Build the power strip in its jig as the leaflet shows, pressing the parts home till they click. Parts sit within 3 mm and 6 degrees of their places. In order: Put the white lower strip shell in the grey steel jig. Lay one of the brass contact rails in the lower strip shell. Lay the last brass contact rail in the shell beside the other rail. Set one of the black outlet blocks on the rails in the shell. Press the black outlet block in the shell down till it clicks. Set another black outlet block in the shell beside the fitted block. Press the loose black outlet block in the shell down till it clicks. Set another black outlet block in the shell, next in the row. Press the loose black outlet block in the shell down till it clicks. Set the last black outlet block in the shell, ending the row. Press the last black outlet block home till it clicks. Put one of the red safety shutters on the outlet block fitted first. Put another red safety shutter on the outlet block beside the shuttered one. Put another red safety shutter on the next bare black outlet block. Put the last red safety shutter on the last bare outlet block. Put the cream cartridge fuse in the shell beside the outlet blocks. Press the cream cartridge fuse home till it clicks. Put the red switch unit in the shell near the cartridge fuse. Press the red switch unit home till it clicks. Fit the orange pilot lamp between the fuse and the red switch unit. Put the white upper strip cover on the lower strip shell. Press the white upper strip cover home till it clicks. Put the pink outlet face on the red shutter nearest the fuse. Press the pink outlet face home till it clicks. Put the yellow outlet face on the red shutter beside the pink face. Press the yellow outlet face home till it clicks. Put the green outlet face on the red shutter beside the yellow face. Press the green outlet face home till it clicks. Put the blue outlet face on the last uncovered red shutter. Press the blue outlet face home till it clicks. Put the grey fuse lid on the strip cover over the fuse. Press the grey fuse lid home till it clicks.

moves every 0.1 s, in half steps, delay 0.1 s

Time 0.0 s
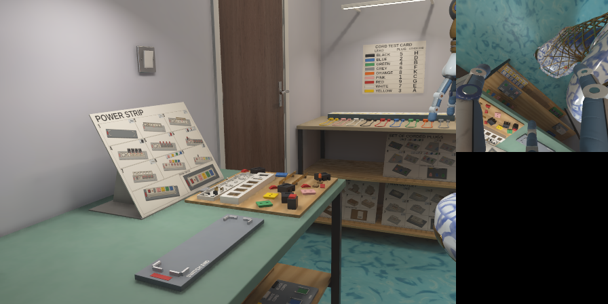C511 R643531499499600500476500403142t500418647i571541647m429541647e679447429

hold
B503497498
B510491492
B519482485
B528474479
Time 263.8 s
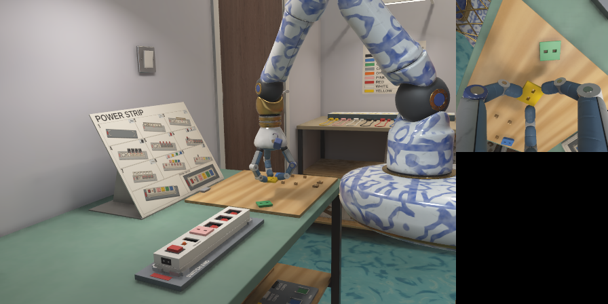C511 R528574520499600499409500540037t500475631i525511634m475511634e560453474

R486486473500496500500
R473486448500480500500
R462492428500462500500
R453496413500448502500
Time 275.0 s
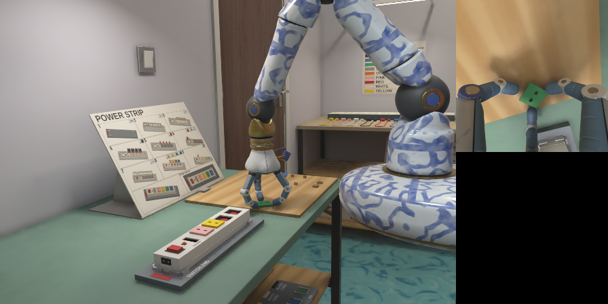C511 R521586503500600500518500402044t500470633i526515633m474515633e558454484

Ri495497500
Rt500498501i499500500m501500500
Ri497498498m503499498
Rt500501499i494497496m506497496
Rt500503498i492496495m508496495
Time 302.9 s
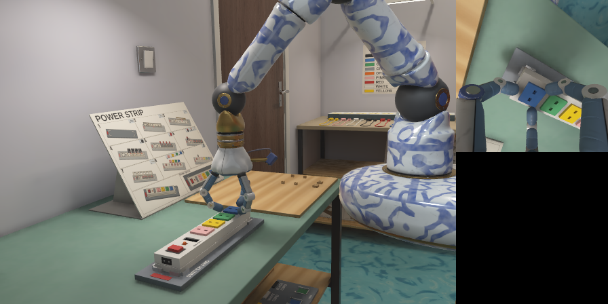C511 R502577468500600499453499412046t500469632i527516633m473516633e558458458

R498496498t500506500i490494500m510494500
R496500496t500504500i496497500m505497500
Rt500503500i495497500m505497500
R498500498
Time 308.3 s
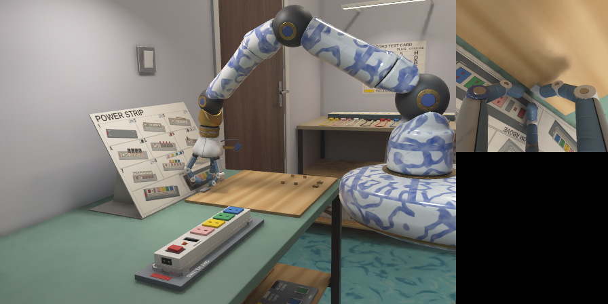C511 R481582545488599507470503405028t500478632i519511633m481511633e542475499

R500516498500502500500
R502512500
R502506498498506496500
R504500496494512492500
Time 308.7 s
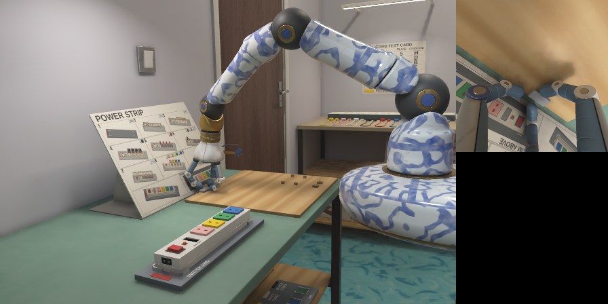C511 R481586545488599507469503405028t500478632i519511633m481511633e541477499

R504498494493516490500
R506498494491520487500
R504500494493518488500
R502500496494512492500
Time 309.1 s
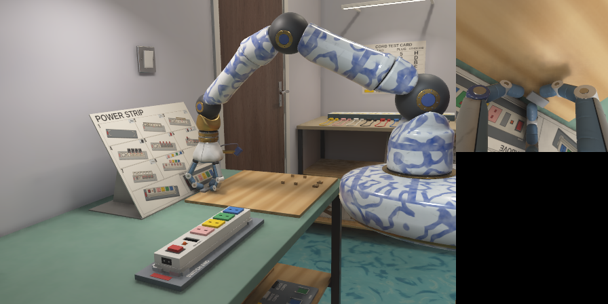C511 R483586544495600503459501409028t500478632i519511633m481511633e539480499

R502500496496506496500
R500498496
hold
hold
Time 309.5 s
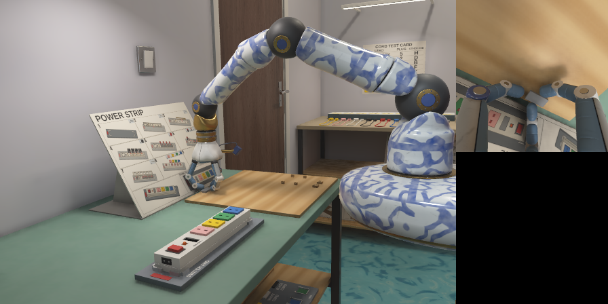C511 R483586543500600500454500411028t500478632i519511633m481511633e538482499

Rt500503500i497498499m503498499
Rt500505500i495497499m505497499
Rt500505500i495497500m505497500
Rt500504500i496498500m504498500
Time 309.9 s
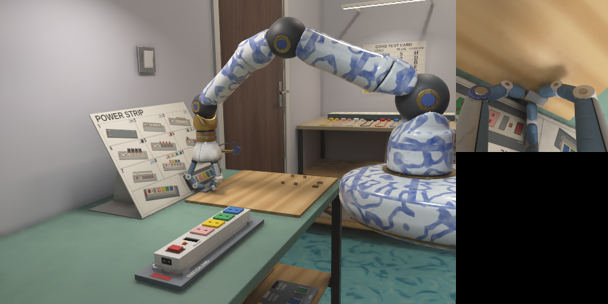C511 R483586543500600500454500411023t500480632i517509632m484509632e538482499

Rt500504500i500501500m500501500
Ri500501499m500501499
Rt500504500
Rt500504500
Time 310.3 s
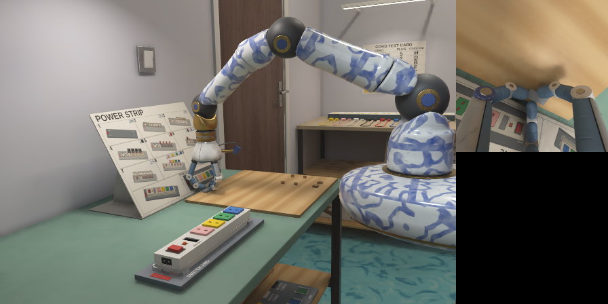C511 R483586543500600500454500411018t500485632i516509633m484509633e538482499

Rt500504500
Rt500504500
Rt500499500
Rt500500499i497498498m503498498
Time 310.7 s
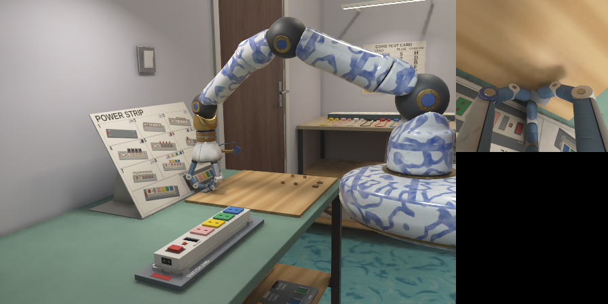C511 R483586543500600500454500411015t500490633i516509633m484509633e538482499

Rt500502497i494496496m506496496
Ri494497497
Rt500503498m506497497
hold
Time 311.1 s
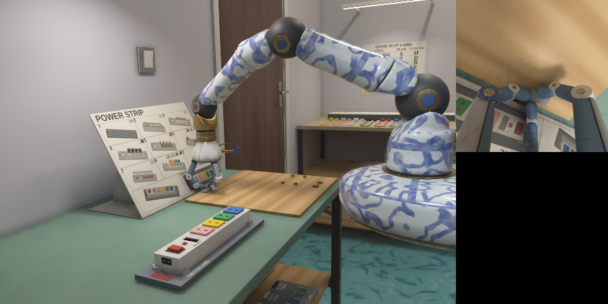C511 R483586543500600500454500411015t500489632i516508632m484508632e538482499

hold
hold
R500498500
R500488500
R500476500
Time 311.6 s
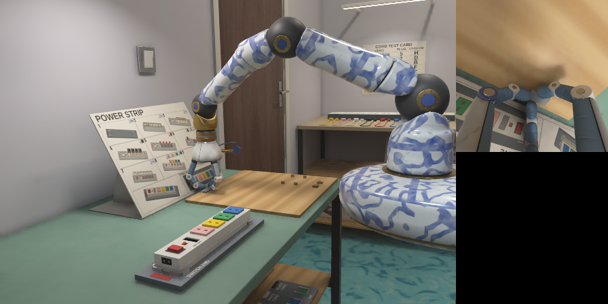C511 R483585543500600500454500411015t500489632i516508633m484508632e538482499

R500462500
R500452500e509480489
R500456500
R500466500
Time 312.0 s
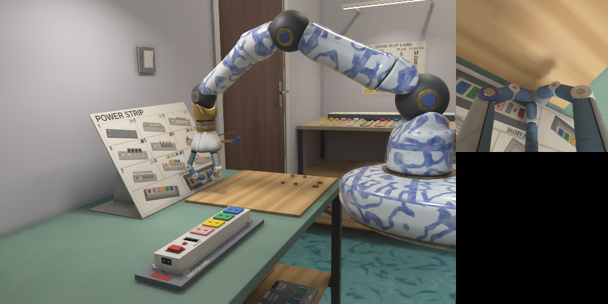C511 R483577543499600500454500411014t500490632i516508633m484508632e540478498

R500482500
R500492500i494498496
Rt500501499m506499496
hold
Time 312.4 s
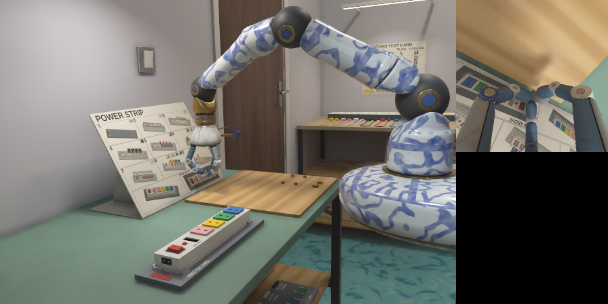C511 R483574543499600500454500411014t500490631i516508632m484508632e541476497

R500500498
R501492486
R500486466500504500500
R500486434500514500500t500501500
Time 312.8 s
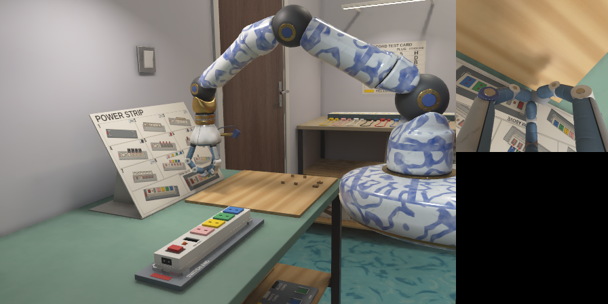C511 R483573541499600500454500411014t500490631i516508632m484508632e541475497

R500492406500526500500
R503496392498540500500
R501498388498550502500e513478423
R501498386498554502500e515482419
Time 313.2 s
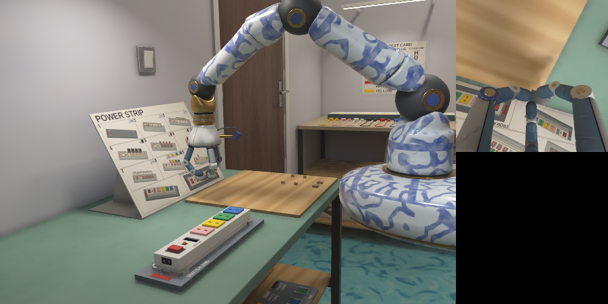C511 R483571521499600500435499424014t500490632i516508632m484508632e543470485

R501500386498554502500m507500497e517486423
R501500388498554502500i493498496e519490425
R501500388500554502500
R503500388500554502500
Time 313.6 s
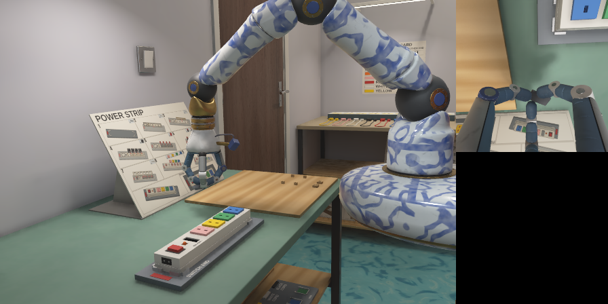C511 R483571497496600500410497456014t500490632i516508632m485508632e547466468

R501498386498556502500
R501498388498554502500
R501500386500554504500i493499496e529512422
R501500386502554504500e531518420
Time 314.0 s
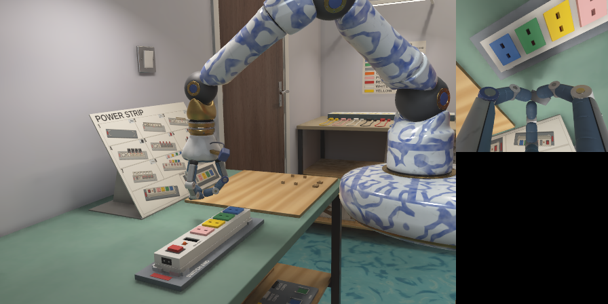C511 R484571473495600501400495495014t500490632i516508632m485508632e552466453

R501500386502556504500e531524424
R501500388500554502500e528528430
R501500388500550502500
R502502402500538502500
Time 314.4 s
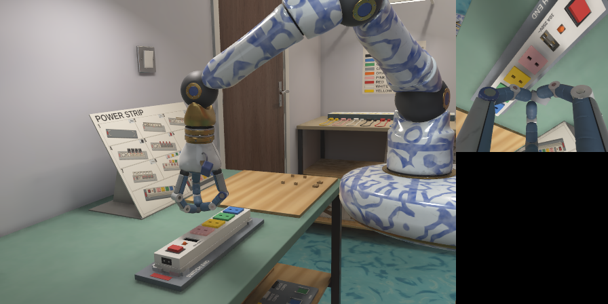C511 R484571449494600504406493534014t500490632i516508632m485508632e558471436

R501504418500526502500
R502506438
R501508454500504500500
R500512470i492499496
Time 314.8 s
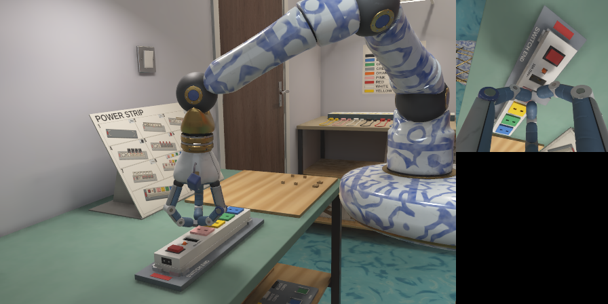C511 R484572432494600506413492548014t500490632i516508632m485508632e562476428

R499514482
R500510494
hold
hold
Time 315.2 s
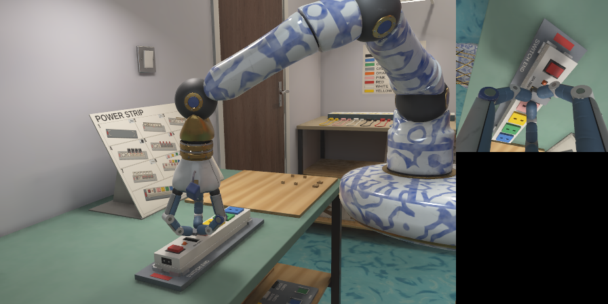C511 R484575429494600506413492549014t500491632i516508632m484508632e562479426

hold
R500504500
R500508500498500500500
R500510500
R500510500
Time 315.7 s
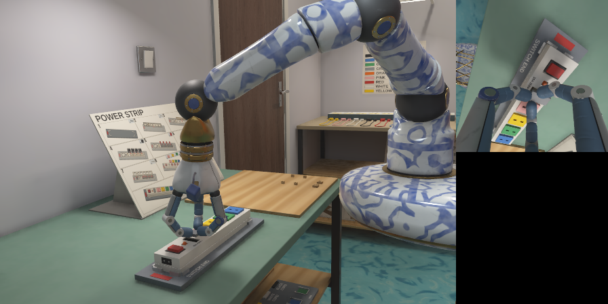C511 R484576429494600505413492549014t500491631i516508632m484508632e561479426

R500510500t500500501
R500508500
Rt500502498i494498497m506498497
hold
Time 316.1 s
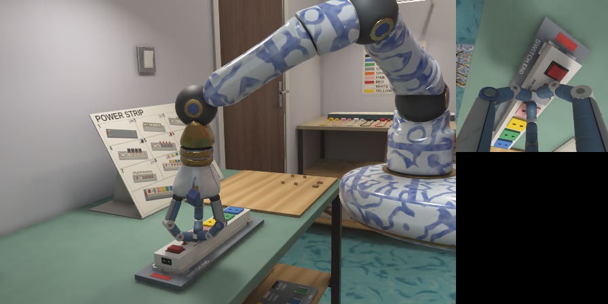C511 R484578429494600505413493549014t500491632i516508632m484508632e561480426

hold
R500500500t500501499i497499498m503499498
Rt500500501i501500500m501500500
Rt500499501m499501500
